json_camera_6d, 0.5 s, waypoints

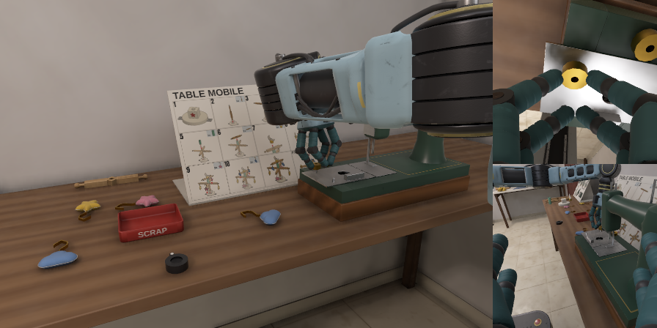R 633 -160 770, -99 13 -11, -13 -22 97, 112, tips 19 -66 131, 19 66 131, -19 66 131, -19 -66 131. L 178 -5 847, 18 98 10, 81 -20 55, 18, tips 18 17 131, 19 -17 131, -19 -8 128, -19 9 128. Camera 370, -2 -95 -31
{"right": {"position": [0.633, -0.160, 0.770], "rotation": [-0.105, -0.965, -0.239, -0.134, -0.225, 0.965], "gripper": 0.112, "thumb": [0.019, -0.066, 0.131], "index": [0.019, 0.066, 0.131], "middle": [-0.019, 0.066, 0.131], "ring": [-0.019, -0.066, 0.131]}, "left": {"position": [0.178, -0.005, 0.847], "rotation": [-0.555, 0.014, 0.832, 0.813, -0.204, 0.546], "gripper": 0.018, "thumb": [0.018, 0.017, 0.131], "index": [0.019, -0.017, 0.131], "middle": [-0.019, -0.008, 0.128], "ring": [-0.019, 0.009, 0.128]}}

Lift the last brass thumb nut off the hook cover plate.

{"right": {"position": [0.633, -0.160, 0.771], "rotation": [-0.105, -0.965, -0.240, -0.134, -0.226, 0.965], "gripper": 0.112, "thumb": [0.019, -0.066, 0.131], "index": [0.019, 0.066, 0.131], "middle": [-0.019, 0.066, 0.131], "ring": [-0.019, -0.066, 0.131]}, "left": {"position": [0.159, -0.010, 0.845], "rotation": [0.549, -0.014, 0.836, 0.827, 0.155, -0.541], "gripper": 0.002, "thumb": [0.018, 0.005, 0.127], "index": [0.019, 0.002, 0.124], "middle": [-0.019, 0.000, 0.125], "ring": [-0.019, 0.000, 0.125]}}
